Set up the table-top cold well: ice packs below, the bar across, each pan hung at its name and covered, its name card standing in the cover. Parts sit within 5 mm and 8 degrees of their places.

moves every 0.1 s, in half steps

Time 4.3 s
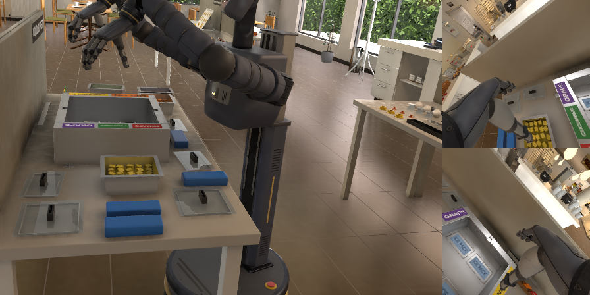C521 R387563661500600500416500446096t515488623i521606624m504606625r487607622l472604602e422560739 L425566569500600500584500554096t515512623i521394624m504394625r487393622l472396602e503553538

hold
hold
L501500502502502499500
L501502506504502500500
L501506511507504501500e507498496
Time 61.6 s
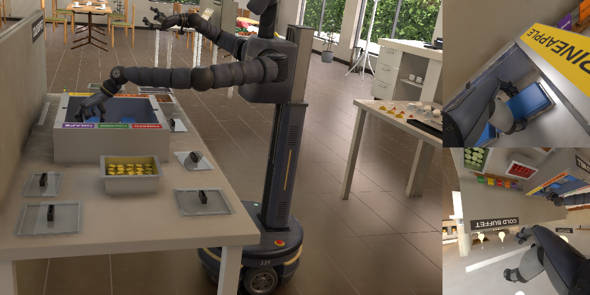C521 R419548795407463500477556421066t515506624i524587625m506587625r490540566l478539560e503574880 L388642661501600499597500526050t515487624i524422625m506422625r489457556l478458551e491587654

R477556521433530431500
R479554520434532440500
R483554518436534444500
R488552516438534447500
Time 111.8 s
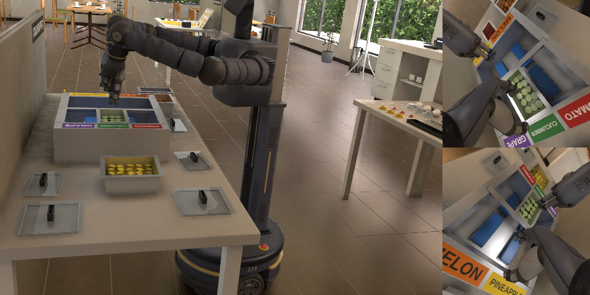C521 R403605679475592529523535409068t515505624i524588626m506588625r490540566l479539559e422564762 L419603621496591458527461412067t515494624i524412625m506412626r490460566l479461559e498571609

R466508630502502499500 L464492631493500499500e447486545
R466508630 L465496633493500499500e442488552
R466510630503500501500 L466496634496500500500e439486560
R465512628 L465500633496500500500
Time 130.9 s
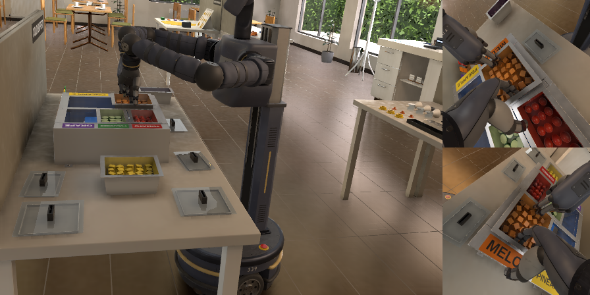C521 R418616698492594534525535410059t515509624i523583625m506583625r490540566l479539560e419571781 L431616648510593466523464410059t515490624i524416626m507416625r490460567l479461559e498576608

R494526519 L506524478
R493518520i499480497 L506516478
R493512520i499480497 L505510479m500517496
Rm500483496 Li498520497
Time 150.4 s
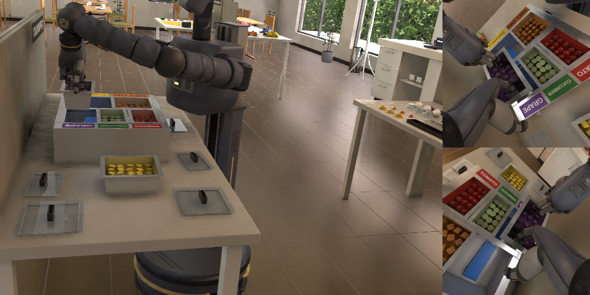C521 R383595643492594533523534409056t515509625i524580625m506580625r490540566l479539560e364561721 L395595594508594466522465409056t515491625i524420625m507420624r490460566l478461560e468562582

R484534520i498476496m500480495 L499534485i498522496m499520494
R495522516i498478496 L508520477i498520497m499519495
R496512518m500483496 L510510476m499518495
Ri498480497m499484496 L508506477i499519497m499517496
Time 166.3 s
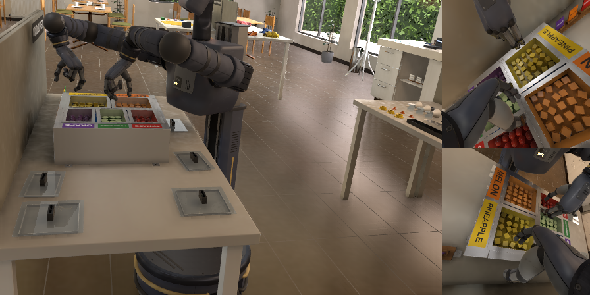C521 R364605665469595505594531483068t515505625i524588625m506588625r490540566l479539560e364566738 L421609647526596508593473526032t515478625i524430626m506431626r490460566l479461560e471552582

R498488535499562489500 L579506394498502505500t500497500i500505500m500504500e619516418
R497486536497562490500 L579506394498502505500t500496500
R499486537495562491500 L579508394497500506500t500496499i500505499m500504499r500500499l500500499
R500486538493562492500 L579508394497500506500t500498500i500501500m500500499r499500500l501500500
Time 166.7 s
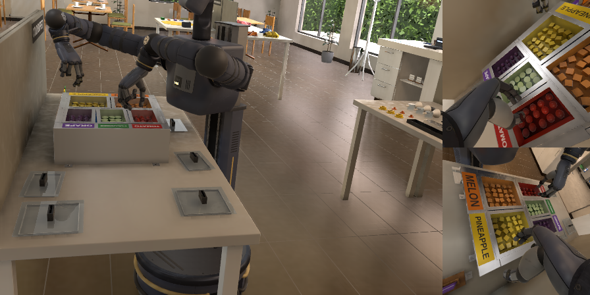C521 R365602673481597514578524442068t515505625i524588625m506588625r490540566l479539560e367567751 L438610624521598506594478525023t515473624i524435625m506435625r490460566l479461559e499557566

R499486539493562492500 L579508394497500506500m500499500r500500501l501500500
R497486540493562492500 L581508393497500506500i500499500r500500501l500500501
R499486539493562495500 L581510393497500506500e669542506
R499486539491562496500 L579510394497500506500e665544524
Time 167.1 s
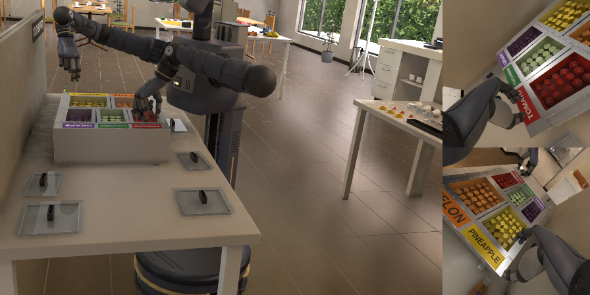C521 R365599682492599515544517412068t515505625i524588625m506588625r490540566l479539560e373570765 L454612601516599504595484525025t515473625i524434626m506433625r490460566l479461560e535566562

R499486539491562496500 L579510394498500508500e655546544
R499486539491562496500 L579514394497500506500e641542556
R499488539490562499500 L579516394497500506500
R499488539491562500500 L579516394497500506500l500500499
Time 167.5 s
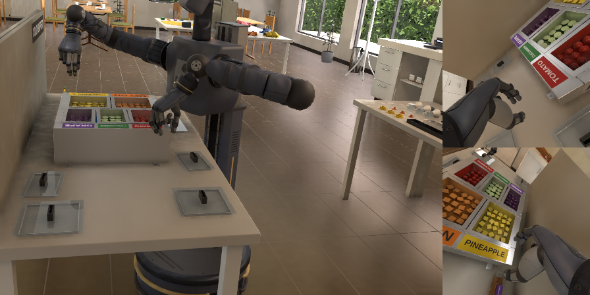C521 R365597690500600509500509400068t515505625i524588625m506588625r490540566l479539560e382575779 L471615578510599503596489526025t515473625i524434625m506433625r490460566l479461560e566576573

R499486539491562500500 L579518394497500506500
R500486538489560501500 L579522394497500506500
R500490534492554502500 L577528395498500508500
R501492527495544503500 L578532396498500508500
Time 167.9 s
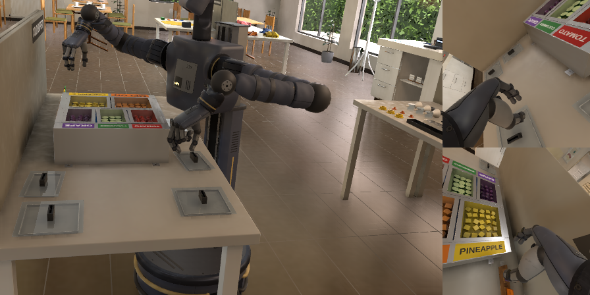C521 R365594698501600502459502409068t515505625i524588625m506588625r490540566l479539560e391580788 L487621555504600502596496526025t515473625i524434625m506433625r490460566l478461559e581580586

R501494518496532502500 L576540400497500506500
R499496512498520501500 L568548407496502505500e515508519
R499498507498510501500 L554556428497502504500e505508509
L535560451497500504500e499508503
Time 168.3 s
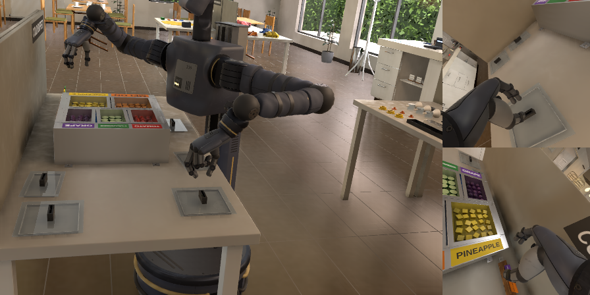C521 R365593700500600499447499415068t515505625i524588625m506588625r490540566l479539560e394582790 L500632537500600501597499525025t515473625i524434625m506433625r490460566l478461559e585581590

L518550474
L505536493
L500520500
hold
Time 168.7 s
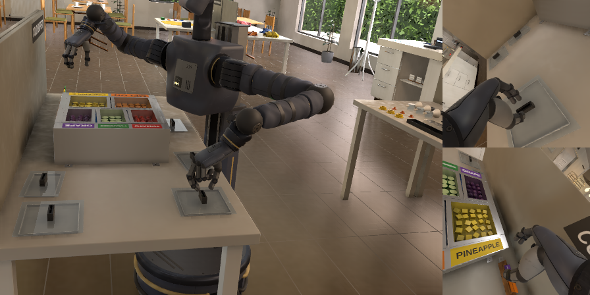C521 R365593700500600500447499415068t515505625i524588625m506588625r490540566l479539560e394582790 L502638535500600500597500526025t515473625i524434625m506433625r490460566l478461559e585582590

hold
hold
L497506504
L497514504501500497500
L496522502
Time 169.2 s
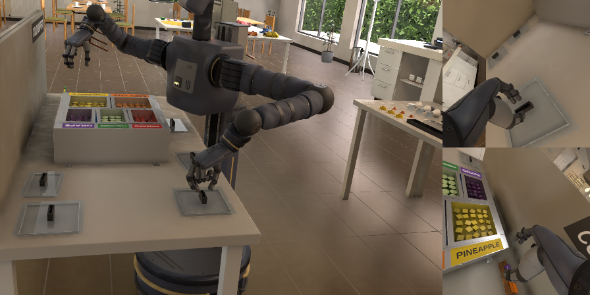C521 R365593700500600500447500415068t515505625i524588625m506588625r490540566l479539560e394582790 L502640536500600500597500526025t515473625i524434625m506433625r490460566l478461559e585581590

L498528501
L500526500
L502518499
L500508500
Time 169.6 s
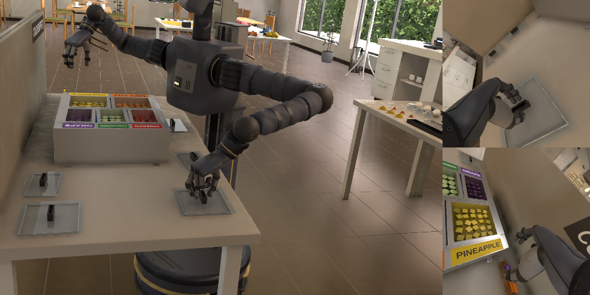C521 R365593700500600500447500415068t515505625i524588625m506588625r490540566l479539560e394582790 L501645536501600500597499526025t515473625i524434625m506433625r490460566l478461559e584581589

hold
hold
hold
L500502500t500494500i500505500m500505500
hold
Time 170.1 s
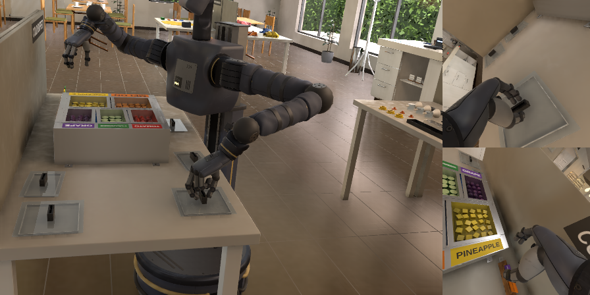C521 R365593700500600500447500415068t515505625i524588625m506588625r490540566l479539560e394582790 L501645536501600500597499526020t515470625i524436626m506436625r490460566l478461559e584581589

Lt500494500i500506500m500505500
Lt500494500i500506500m500505500
Lt500494500i500506500m500505500
Lt500499500i500501500m500506500
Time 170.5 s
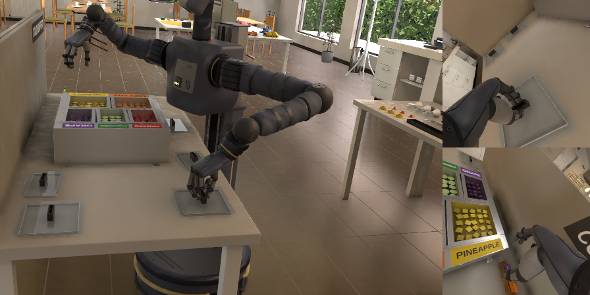C521 R365593700500600500447500415068t515505625i524588625m506588625r490540566l479539560e394582790 L501645536501600500597499526011t515467626i524441626m506441626r490460566l478461559e584581589

Lt500492497i499504498m500503498r500500499
L501498502t501485495i499506497m500504497r500500497l501499498
L501480502t502479493i498509497m500506496
L497452504t502481493m499508496r500500497l501499497
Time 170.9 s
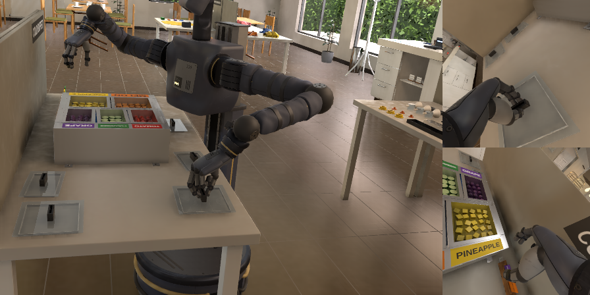C521 R365593700500600500447500415068t515505625i524588625m506588625r490540566l479539560e394582790 L501643536501600500597499526009t515465625i524441626m507440625r490460564l479460557e584581589

L481422519i498510497m499509496r500500497
L460406540r500500497l500500498
L441410564t502483494r500500497l500500498
L425424579
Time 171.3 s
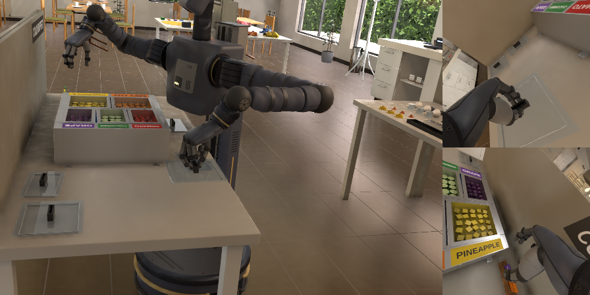C521 R365593700500600500447500415068t515505625i524588625m506588625r490540566l479539560e394582790 L492624546501600500597499526009t515465624i524441626m506441625r490460560l479460555e585581589

L416440589r500499497l500499498
L412450593501502502500
L411458596
L410464599501500502500r500499498l500499498
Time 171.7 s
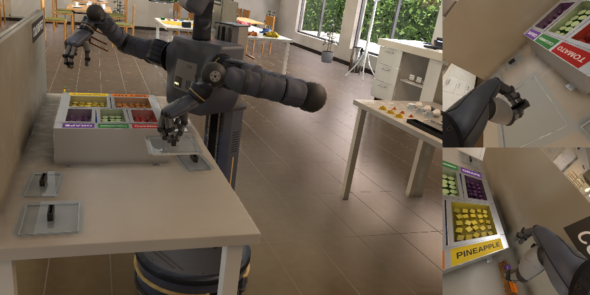C521 R365593700500600500447500415068t515505625i524588625m506588625r490540566l479539560e394582790 L473614566500600500597500525009t515465624i524441626m506441625r490459558l478459553e577579581

L410468599
L407470598e402466437
L407472598r499499499e387458438
L408474599e369454446
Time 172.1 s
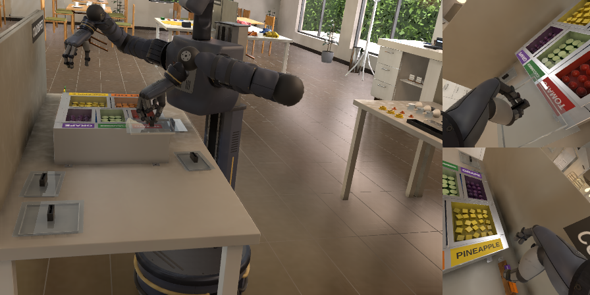C521 R365593700500600500447500415068t515505625i524588625m506588625r490540566l479539560e394581790 L454608588500600499597500525009t515465624i524441626m506441625r490458556l478458551e556572568

R500500500 L407478602e358450456
L406478600
L408478599
L406480600
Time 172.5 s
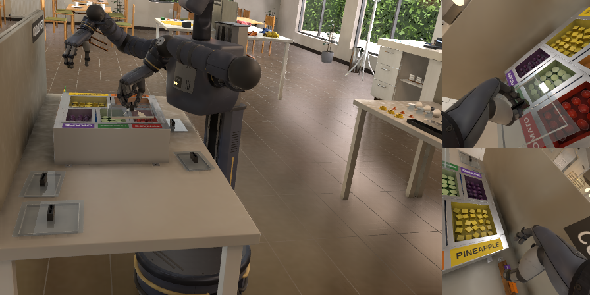C521 R365593700500600500447500415068t515505625i524588625m506588625r490540566l479539560e394581790 L434603609500600500597500525009t515465624i524441626m506441625r490458556l478458551e523562562

L406482600e343456525
L407484602e352456541
L407486602499500503500e359464555
L409488601e368472567
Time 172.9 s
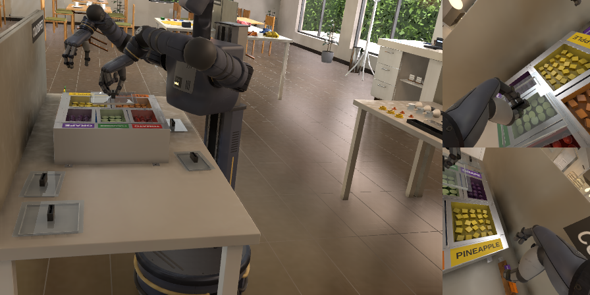C521 R365593700500600500447500415068t515505625i524588625m506588625r490540566l479539560e394581790 L414600631499600499597501526009t515465624i524441626m506441625r490458556l478458551e491553570

L409492601e377480575
Re496504497 L408496599e388486583
L408504599e398494589
L411512596e409504592
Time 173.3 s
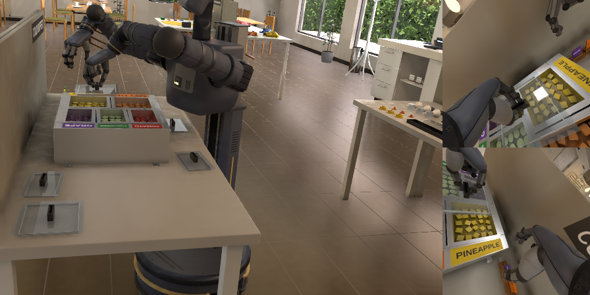C521 R365593700500600500447500415068t515505625i524588625m506588625r490540566l479539560e394582790 L394600652499600499597501526009t515465624i524441626m506441625r490458556l478458551e466549589

L427528580e428514577
L447540558
L470542530
L491536509
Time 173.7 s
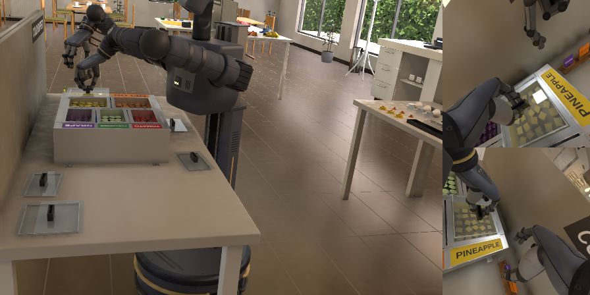C521 R365593700500600500447500415068t515505625i524588625m506588625r490540566l479539560e394582790 L384608663499600499597501526009t515465624i524441626m506441625r490458556l478458551e454553602

L501522497
L503510496
hold
L500500500
hold
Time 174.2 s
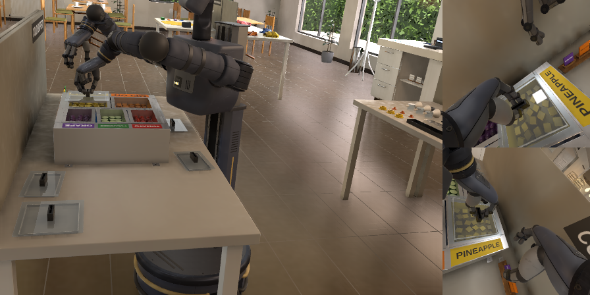C521 R365593700500600500447500415068t515505625i524588625m506588625r490540566l479539560e394582790 L384610663499600499597501525009t515465624i524441626m506441625r490458556l478458551e453555602

hold
L504500498501500502500
L504504498502498504500
L505506497504496503500
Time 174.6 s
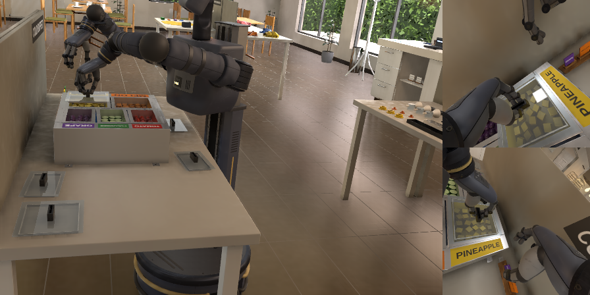C521 R365593700500600500447500415068t515505625i524588625m506588625r490540566l479539560e394582790 L385611663497600500596502526009t515465624i524441626m506441625r490458556l478458551e454555601

L504510498504496503500
L502514499
L502516499e497522495
L502516499e496528493
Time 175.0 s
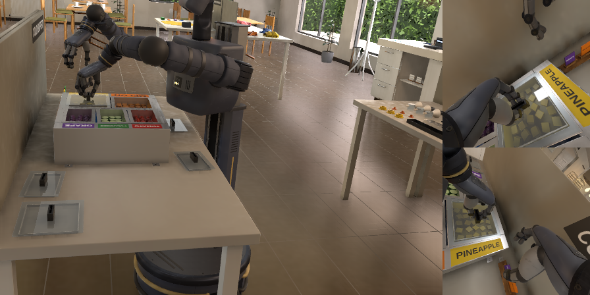C521 R365593700500600500447500415068t515505625i524588625m506588625r490540566l479539560e394582790 L385614663496600502596503528009t515465624i524441626m506441625r490458556l478458551e454558600

L500514500e495526496
Le498514496
hold
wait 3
Lt501491497i499505498m500504498
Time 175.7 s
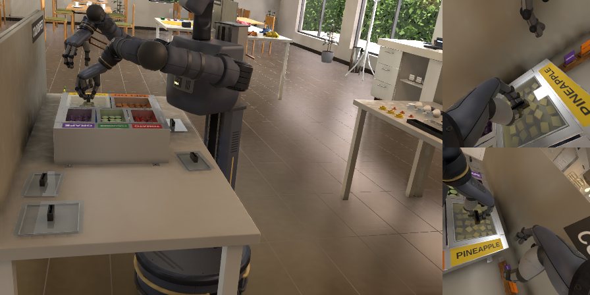C521 R365593700500600500447500415068t515505625i524588625m506588625r490540566l479539560e394582790 L385615663496600502596503528010t515466625i524441626m506441625r490458556l478458551e453562599

Lt499500500i500501500m500501500
L500498500t500501500i500498500m500498500
Lt500502500i500497500m500497500
Lt500503500i500496500m500496500
L500494500t500506500i500493500m500494500r500501502l500501501
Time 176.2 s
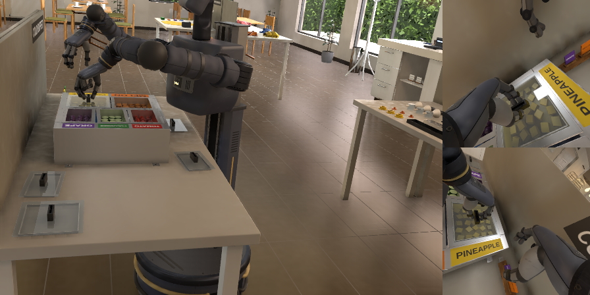C521 R365593700500600500447500415068t515505625i524588625m506588625r490540566l479539560e394582790 L385615663496600502596503528017t515469625i524437626m506437625r490458556l478458551e453562599

L502476499i500495500m500496500r501503503l501502505
L502456499r500501506l500501503
L500452500t500501500r500500504l501502503
L500460500r500500503l501502503
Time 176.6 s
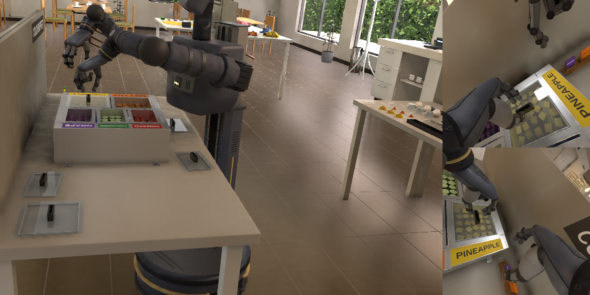C521 R365593700500600500447500415068t515505625i524588625m506588625r490540566l479539560e394582790 L385607663496600502596503528025t514473625i524433626m506434625r490460562l478461555e454558600

L500478500r500500502
Lr500500502l500500502
Lr500500502
Lr500500502l500500501
Lr500500502l500500502 B500500499
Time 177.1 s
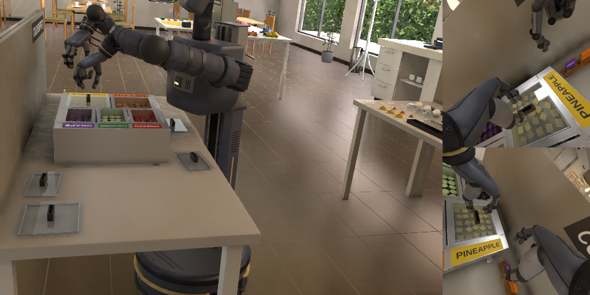C521 R365593700500600500447500415068t515505625i524588625m506588625r490540566l479539560e394582790 L385605663496600502596503528025t514473625i524433626m506434625r490460565l478461558e454557600

B500500492
B500500479
R499500503 L501498502 B499500462
R500500504 L500498504 B499500449
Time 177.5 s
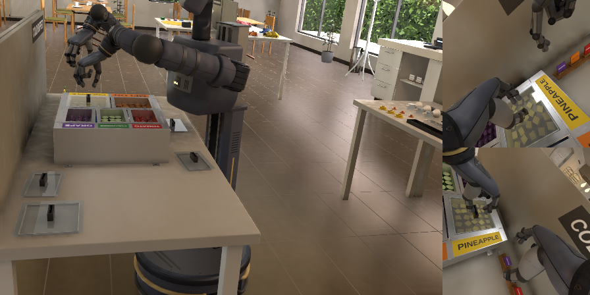C521 R365593710500600500441500419068t515505625i524588625m506588625r490540566l479539560e399582796 L383605671497600502598503520025t514473625i524433626m506434625r490460566l478461560e449557602

R501500506 B499500438
L500500504500502500500 B499500431
B498500428
B498500428
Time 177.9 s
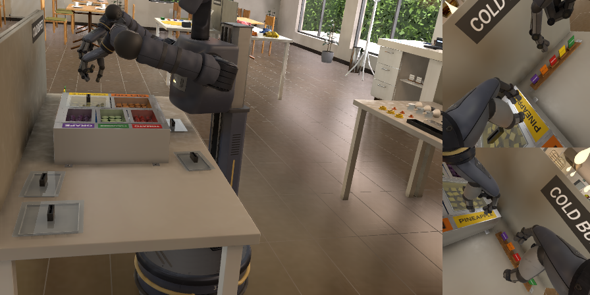C521 R372593737500600500426500433068t515505625i524588625m506588625r490540566l479539560e422582813 L381605696497600503600503499025t514473625i524433626m506434625r490460566l478461560e432557614

B499500431
B499500437
B499500447
B499500460
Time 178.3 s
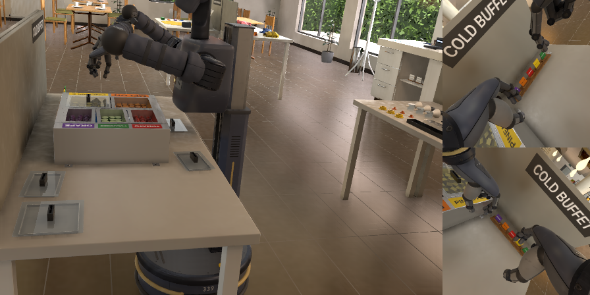C521 R382593759499600500415499448068t515505625i524588625m506588625r490540566l479539560e446582825 L383605717498600503598503481025t514473625i524433626m506434625r490460566l478461560e418557628

L500498496 B500500475
R500500496 B500500489
R497500495 L499500494
hold
